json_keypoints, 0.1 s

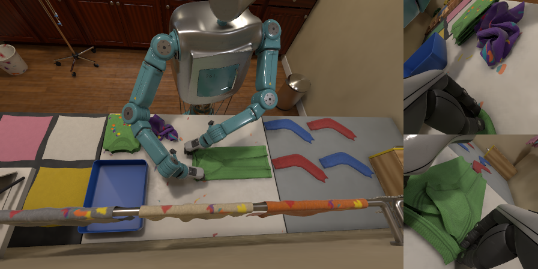R 525 -209 17, 3 7 -100, 34 94 7, 4, tips 15 34 126, 21 53 126, 4 53 125. L 391 -192 17, 1 4 -100, 9 100 4, 6, tips 15 -32 125, 21 -54 126, 4 -54 126. Base. Camera 714 -319 905, -41 21 -89, 29 95 9
{"right": {"points": [521.4, -217.3, 136.8, 520.8, -220.1, 16.2, 528.8, -198.0, 18.0], "thumb": [15.4, 34.4, 125.5], "index": [21.1, 53.0, 125.7], "middle": [4.5, 53.1, 125.1]}, "left": {"points": [389.2, -196.3, 136.9, 391.7, -179.0, 17.4, 389.5, -205.2, 16.5], "thumb": [15.3, -32.5, 125.1], "index": [20.9, -53.9, 126.4], "middle": [4.1, -53.9, 126.1]}, "base": [0.0, 0.0, 0.000]}

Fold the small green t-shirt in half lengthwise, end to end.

{"right": {"points": [522.1, -216.2, 132.7, 521.6, -217.6, 12.3, 528.4, -198.9, 13.7], "thumb": [15.4, 37.4, 124.5], "index": [21.1, 47.0, 124.8], "middle": [4.5, 49.1, 125.1]}, "left": {"points": [390.1, -194.1, 132.6, 392.1, -179.8, 13.1, 390.4, -199.8, 12.3], "thumb": [15.3, -40.5, 124.1], "index": [20.9, -47.6, 124.4], "middle": [4.1, -46.9, 125.1]}, "base": [0.0, -0.1, 0.000]}
